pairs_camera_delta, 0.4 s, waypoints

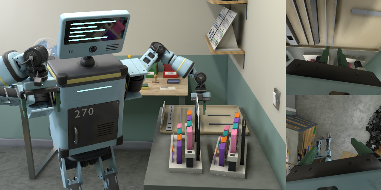R -374 60 1327, 2 96 28, -88 15 -44, 110. L 349 107 2139, 3 100 2, 96 -2 -27, 26. Base. Camera 833, -3 -96 -28

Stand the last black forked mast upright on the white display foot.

R: position x=+0 y=+0 z=+0 rotation rx=+0.0 ry=+0.0 rz=+0.1 | L: position x=-46 y=+23 z=+141 rotation rx=-26.3 ry=-5.6 rz=+8.3 | base forward=+0 left=+0 turn_left=+0.0
